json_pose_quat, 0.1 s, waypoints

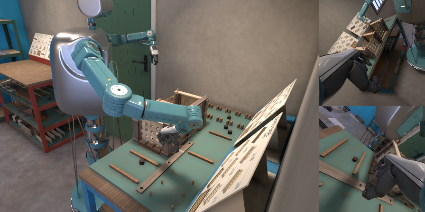R 379 -436 104, 0 1 -100, -58 81 1, 26, tips 16 19 106, 16 75 107, 6 43 74. L 401 351 280, 0 0 -100, -24 97 0, 25, tips 17 -19 107, 17 -75 107, 6 -43 74. Base. Camera 239 -1161 655, 12 90 -43, 99 -13 2
{"right": {"position": [0.379, -0.436, 0.104], "rotation": [0.001, 0.307, -0.952, -0.004], "gripper": 0.026, "thumb": [0.016, 0.019, 0.106], "index": [0.016, 0.075, 0.107], "middle": [0.006, 0.043, 0.074]}, "left": {"position": [0.401, 0.351, 0.280], "rotation": [0.001, -0.119, 0.993, 0.002], "gripper": 0.025, "thumb": [0.017, -0.019, 0.107], "index": [0.017, -0.075, 0.107], "middle": [0.006, -0.043, 0.074]}, "base": [0.000, 0.000, 0.000]}

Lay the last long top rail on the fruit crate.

{"right": {"position": [0.381, -0.436, 0.051], "rotation": [-0.002, 0.385, -0.923, 0.001]}, "left": {"rotation": [-0.002, -0.119, 0.993, 0.002], "middle": [0.006, -0.043, 0.073]}}
